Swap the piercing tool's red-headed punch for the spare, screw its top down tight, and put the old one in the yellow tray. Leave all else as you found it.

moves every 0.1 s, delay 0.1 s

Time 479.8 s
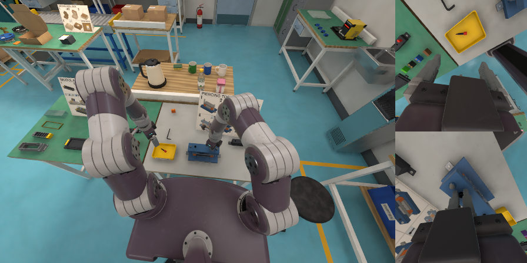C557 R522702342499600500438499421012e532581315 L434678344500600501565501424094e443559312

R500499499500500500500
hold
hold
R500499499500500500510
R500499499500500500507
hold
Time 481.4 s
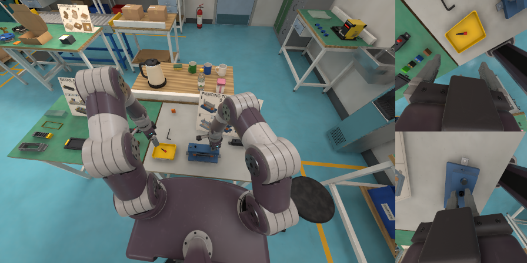C557 R522701342500600501539501408019e532580314 L434678344500600501565501424094e443559312

R501500498499449500500
R501500499500449500500
R501499499500448500500
R501499499500448500500
R500499499500448500500
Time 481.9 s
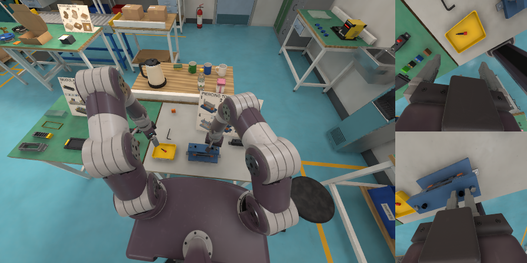C557 R523701342500600500599500483019e532580314 L434678344500600501565501424094e443559312

R500499499500449500500
R501499499501449500500
R501499499501448500500
R501499499500448500500
R501500499500448500500
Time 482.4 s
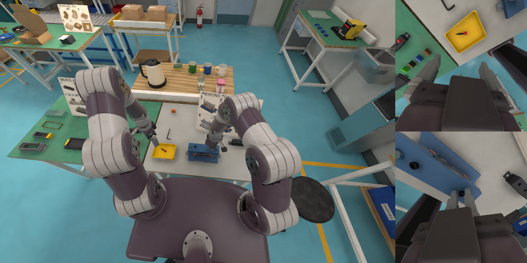C557 R522701342499600500568500574019e532580314 L434678344500600501565501424094e443559312

R501500499500448500500
R501499499500449500500
R500499499501449500500
R500499499501448500500
R501499499500448500500
